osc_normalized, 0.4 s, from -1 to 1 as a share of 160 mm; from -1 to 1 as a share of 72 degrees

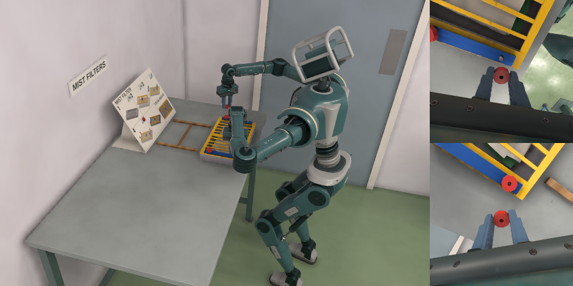R 540 -58 101, 1 -1 -100, 51 86 0, 26. L 303 282 87, -1 1 -100, -92 -39 0, 25. Base. Camera -371 1617 1171, 41 -71 -57, -86 -52 2

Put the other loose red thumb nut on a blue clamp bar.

[-0.334, 0.059, -0.008, -0.001, -0.001, 0.501, 0.70, -0.002, 0.010, -0.008, 0.001, -0.001, 0.065, 0.72, 0.000, 0.000, 0.000]
